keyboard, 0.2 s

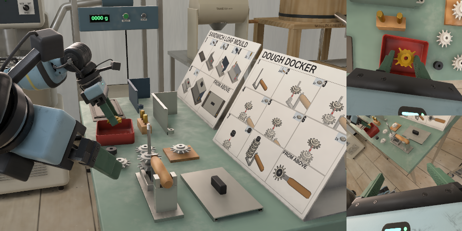R -128 198 413, 25 65 71, 93 4 -37, 110. L -180 372 1050, 45 89 4, 11 0 -99, 48. Camera 434, 0 33 94, 100 1 0

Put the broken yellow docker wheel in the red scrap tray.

L> a1 f17 s3 x9
